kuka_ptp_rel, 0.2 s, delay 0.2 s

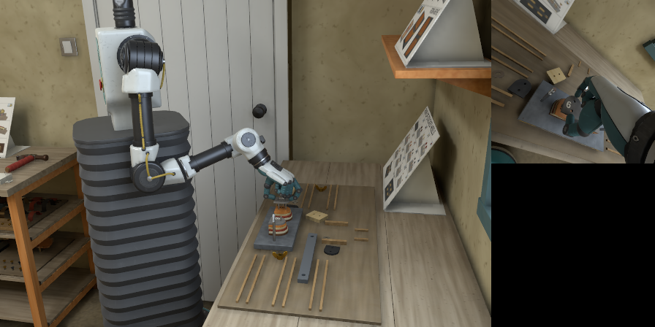R joints -9 5 116 -17 -76 36, 375 -308 884, 0 0 -100, 82 -57 0, 25, tips 16 19 107, 17 74 108, 6 45 63, -10 43 56, -22 42 50. Torso joints 440. Base. Camera -143 -1591 1486, 28 90 -32, 95 -31 -4

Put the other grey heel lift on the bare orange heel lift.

PTP_REL {A1 -0.20, A2 -0.22, A3 -0.91, A4 -0.29, A5 1.08, A6 0.25}
GRIP(10.2)
